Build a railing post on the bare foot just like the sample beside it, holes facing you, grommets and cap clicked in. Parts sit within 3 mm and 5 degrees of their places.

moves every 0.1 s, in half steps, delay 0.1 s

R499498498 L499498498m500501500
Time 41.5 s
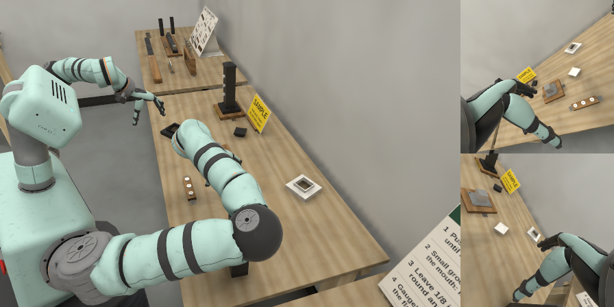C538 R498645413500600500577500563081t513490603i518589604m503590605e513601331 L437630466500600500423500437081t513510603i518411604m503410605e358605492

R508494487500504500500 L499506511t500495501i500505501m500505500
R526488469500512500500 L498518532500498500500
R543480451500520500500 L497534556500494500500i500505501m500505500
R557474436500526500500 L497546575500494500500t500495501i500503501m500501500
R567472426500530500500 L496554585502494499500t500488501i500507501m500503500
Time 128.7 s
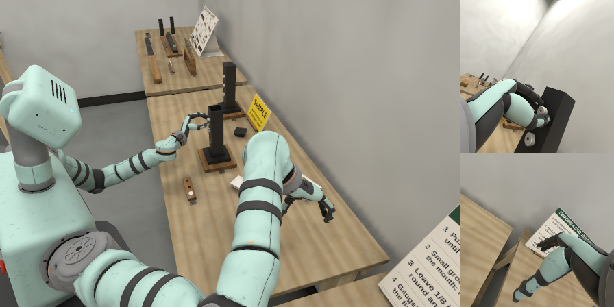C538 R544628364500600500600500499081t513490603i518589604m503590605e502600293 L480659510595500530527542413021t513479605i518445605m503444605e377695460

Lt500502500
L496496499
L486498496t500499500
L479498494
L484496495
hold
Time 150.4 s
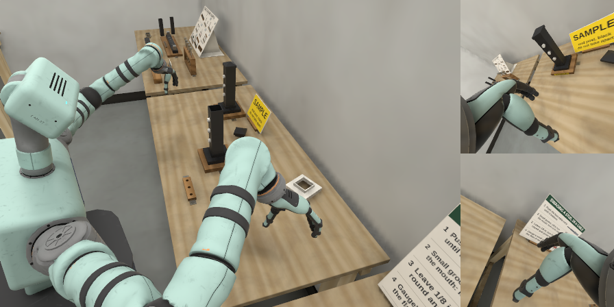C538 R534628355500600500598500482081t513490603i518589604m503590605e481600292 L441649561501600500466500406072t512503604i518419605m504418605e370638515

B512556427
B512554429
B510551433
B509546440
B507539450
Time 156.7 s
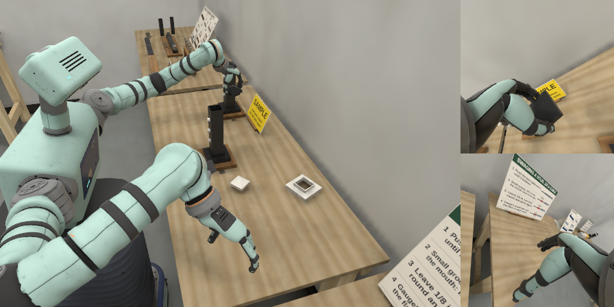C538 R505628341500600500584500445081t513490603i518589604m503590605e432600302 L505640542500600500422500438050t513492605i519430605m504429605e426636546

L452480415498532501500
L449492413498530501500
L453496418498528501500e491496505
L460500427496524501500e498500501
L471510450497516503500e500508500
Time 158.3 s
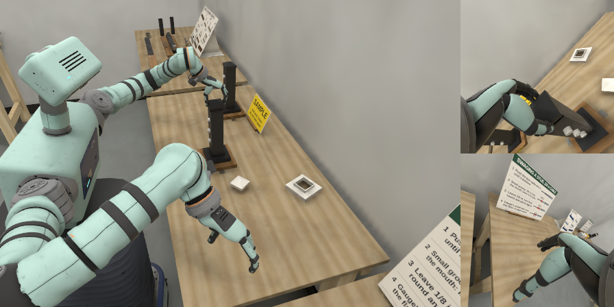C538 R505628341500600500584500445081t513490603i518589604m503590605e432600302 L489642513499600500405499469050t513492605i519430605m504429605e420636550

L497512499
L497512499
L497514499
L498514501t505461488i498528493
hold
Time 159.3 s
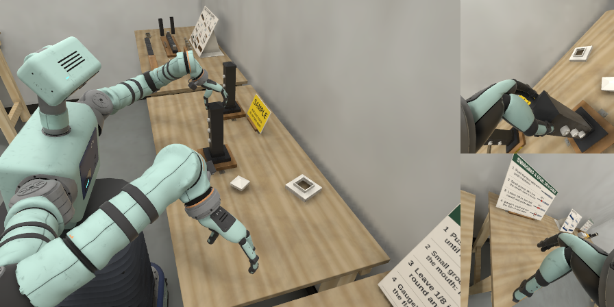C538 R505628340500600500584500445081t513490603i518589604m503590605e432600302 L489644513500600500405500468050t512492604i517430605m504430605e419638550

L496486501
L496486499
hold
L496490499
hold
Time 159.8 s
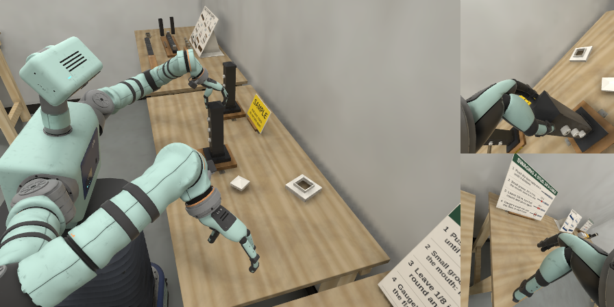C538 R505628341500600500584500445081t513490603i518589604m503590605e431600302 L489643513499600500405499468050t513492604i517430605m504430605e419636550

hold
L497498499e507510496
L497500499
L497502499
L497504499t503469493i500521496m500511498
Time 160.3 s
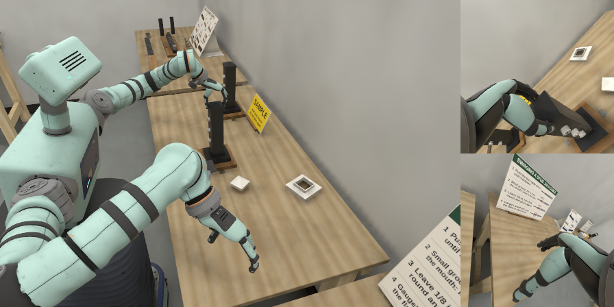C538 R505628341500600500584500445081t513490603i518589604m503590605e431600302 L489644513499600500405499468050t513492604i517430605m504430605e419637550

Lt501489500i500507500m500504500
Lt500501500i500499500m500499500
Lt500501500i500499500m500499500
Lt500501500i500498500m500498500
Lt500502500i500498500m500498500
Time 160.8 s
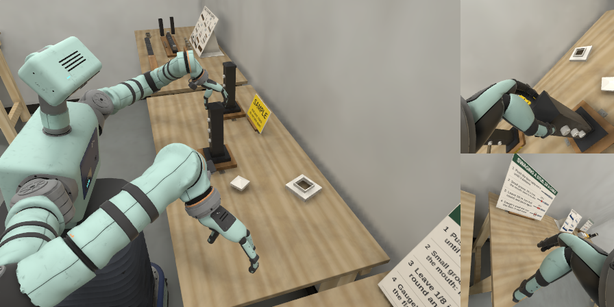C538 R505628341500600500584500445081t513490603i518589604m503590605e432600302 L489644513499600500405499468055t513495604i517428605m503427605e419638550

Lt501506499i500495500m500495500
Lt500509499i500489500m500489500
Lt500511500i500488500m500486500
Li500492500m500491500
Lt500503500i500498500m500497500
Lm500501500
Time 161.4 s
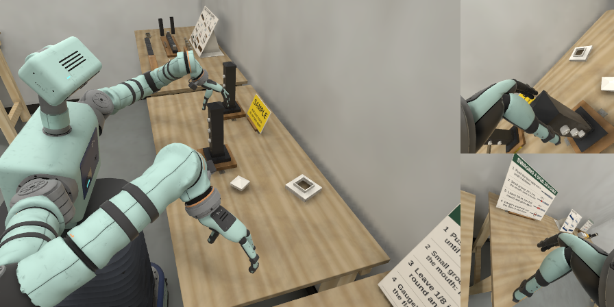C538 R505628341500600500584500445081t513490603i518589604m503590605e432600302 L489644513499600500405499468081t513507604i517414605m503414605e419638550

L496494501t500499500
L496474501
L494450500
L478434497
L456428495e483442507
L437436493e466446513
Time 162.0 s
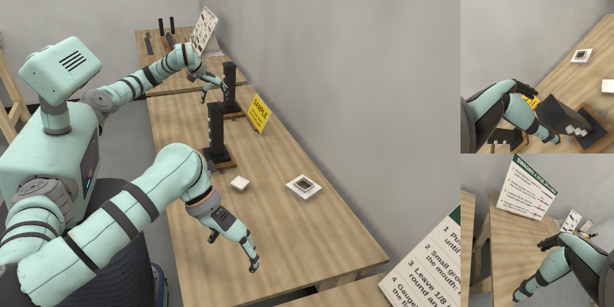C538 R505628341500600500584500445081t513490603i518589604m503590605e432600302 L487636513499600500405499468079t513506604i517415605m503415606e419630550

L431450493e454450515
L442464496e461462510
L459474496
L478486497
hold
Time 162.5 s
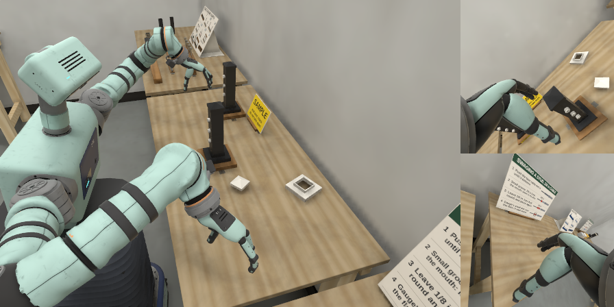C538 R505628341500600500584500445081t513490603i518589604m503590605e432600302 L472624511500600500405500468079t513506604i517415605m503415606e409617553

L498498501
hold
hold
hold
hold
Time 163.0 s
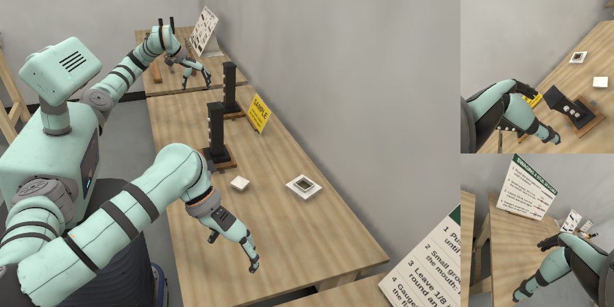C538 R505628341500600500584500445081t513490603i518589604m503590605e432600302 L471623511499600500405499468079t513506604i517415605m503415606e408616553

hold
hold
hold
hold
hold
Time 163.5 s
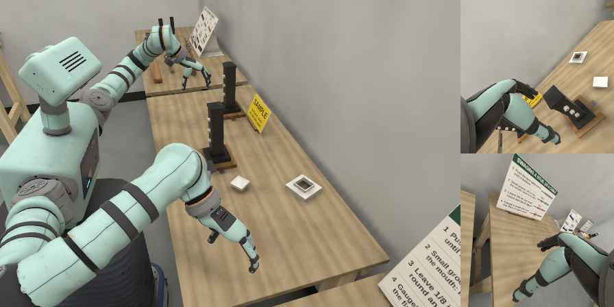C538 R505628341500600500584500445081t513490603i518589604m503590605e432600302 L471623511499600500405499468079t513506604i517415605m503415606e408616553

done
